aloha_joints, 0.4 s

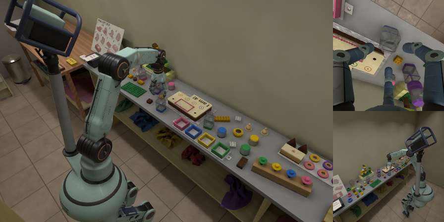R joints -19 18 86 -4 66 -70, 479 160 151, 0 0 -100, 0 100 0, 61, tips 0 -39 147, 33 19 147, -33 19 147. Torso joints 215. Base. Camera -186 -741 1001, 46 58 -67, 76 -65 -5
[-0.326, 0.322, 1.508, -0.062, 1.146, -1.223, 0.43, 0.000, -0.039, 0.147, 0.033, 0.019, 0.147, -0.033, 0.019, 0.147, 0.215, 0.000, 0.000, 0.000]

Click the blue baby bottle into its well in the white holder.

[-0.326, 0.324, 1.513, -0.062, 1.139, -1.224, 0.42, 0.000, -0.038, 0.147, 0.033, 0.019, 0.147, -0.033, 0.019, 0.147, 0.215, 0.000, 0.000, 0.000]
